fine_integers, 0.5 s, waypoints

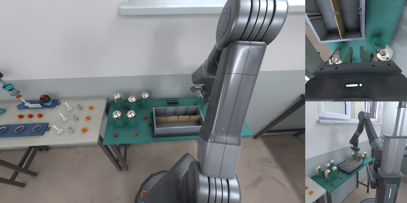R 463 240 120, 9 -7 -99, 61 79 0, 22. Base. Camera -118 61 745, 43 50 -75, 76 -65 0
46262,24038,11993,9766,28686,-615,2150,0,0,0

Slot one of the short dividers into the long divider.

60470,18543,9870,10128,29718,-70,2150,1,-12,-1
